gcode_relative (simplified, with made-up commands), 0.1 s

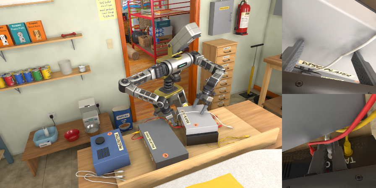R 322 -331 55, 22 32 -92, -83 56 0, 10. L 419 -191 153, -16 -45 -88, 94 -34 0, 87. Base. Camera 1093 -1131 897, -72 51 -47, 61 78 -10

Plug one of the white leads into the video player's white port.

T1 G91 G1 X0.0 Y-0.2 Z-0.5 A0.0 B0.0 C0.0 S0.2
T2 G91 G1 X0.0 Y0.0 Z0.0 A0.0 B0.0 C0.0 S87.6
